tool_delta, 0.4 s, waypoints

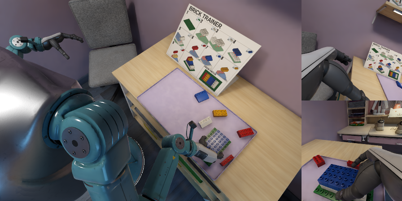R 232 689 136, 52 72 45, 66 -1 -75, 51, tips 17 1 125, 14 90 125, 6 44 68. L -410 528 585, 85 41 -33, -39 8 -92, 96, tips 15 12 123, 21 -106 124, 4 -106 125. Base. Camera 748, -5 88 47, 100 5 0

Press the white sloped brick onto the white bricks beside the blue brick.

R534478507537495459499t499500500i501501500m500499506 L500500500 B500500500
